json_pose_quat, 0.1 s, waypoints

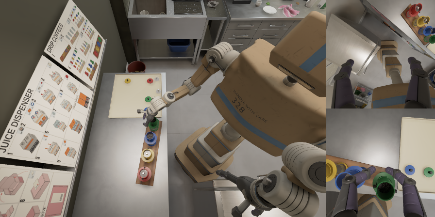R 415 -406 191, 35 -23 -91, -57 -82 -1, 23, tips 0 -20 146, 0 19 147. L 383 143 559, 0 0 -100, 0 -100 0, 126, tips 0 75 146, 0 -74 147. Base. Camera 567 -12 1134, -29 -36 -89, -79 62 0
{"right": {"position": [0.415, -0.406, 0.191], "rotation": [0.061, 0.931, -0.295, 0.206], "gripper": 0.023, "thumb": [0.000, -0.020, 0.146], "index": [0.000, 0.019, 0.147]}, "left": {"position": [0.383, 0.143, 0.559], "rotation": [0.000, -1.000, 0.000, 0.002], "gripper": 0.126, "thumb": [0.000, 0.075, 0.146], "index": [0.000, -0.074, 0.147]}, "base": [0.000, 0.000, 0.000]}

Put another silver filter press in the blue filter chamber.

{"right": {"position": [0.375, -0.447, 0.183], "rotation": [0.075, 0.917, -0.334, 0.204], "index": [0.000, 0.019, 0.146]}, "left": {"position": [0.384, 0.143, 0.559], "rotation": [0.000, -1.000, 0.000, 0.001]}, "base": [0.000, 0.000, -0.001]}
